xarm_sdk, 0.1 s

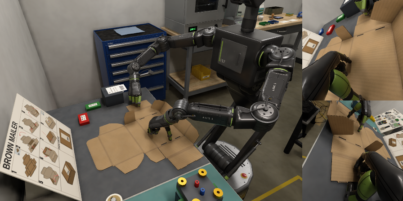R 532 -239 -2, 5 10 -99, 38 92 11, 25, tips 16 19 106, 17 74 107, 6 43 74, -10 40 66, -21 39 59. L 565 58 14, 2 -1 -100, -56 83 -2, 70, tips 15 13 122, 15 -101 125, 6 -43 74, -10 -40 66, -21 -39 60. Base. Camera 912 670 687, -38 -74 -56, -88 47 -3
right.set_servo_cartesian([532.0, -238.7, -1.7, 173.9, 0.3, 157.4])
right.set_gripper_position(218)
right.move_thumb(15.8, 19.2, 106.2)
right.move_index(16.6, 74.1, 107.5)
right.move_middle(6.1, 43.5, 74.2)
right.move_ring(-9.9, 39.9, 66.4)
right.move_little(-21.3, 39.2, 59.4)
left.set_servo_cartesian([565.3, 58.3, 13.5, -179.0, 0.7, -146.2])
left.set_gripper_position(623)
left.move_thumb(14.8, 13.3, 122.0)
left.move_index(15.2, -100.8, 124.6)
left.move_middle(5.9, -43.2, 74.0)
left.move_ring(-10.0, -40.4, 65.7)
left.move_little(-21.3, -39.3, 59.6)
base.move(0.0, 0.0, 0.0)

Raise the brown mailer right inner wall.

right.set_servo_cartesian([532.0, -236.9, -3.8, 173.7, 0.1, 157.4])
right.move_thumb(17.9, 19.2, 107.1)
right.move_index(16.5, 73.4, 107.2)
right.move_ring(-10.0, 39.9, 66.5)
right.move_little(-20.6, 39.3, 59.5)
left.set_servo_cartesian([563.2, 60.8, 0.2, -179.8, 0.4, -146.0])
left.set_gripper_position(487)
left.move_thumb(16.8, 8.3, 123.0)
left.move_index(16.2, -91.0, 126.6)
left.move_middle(5.9, -43.2, 73.9)
left.move_ring(-10.1, -40.4, 65.7)
left.move_little(-21.0, -39.4, 59.6)
base.move(0.1, 0.1, 0.0)
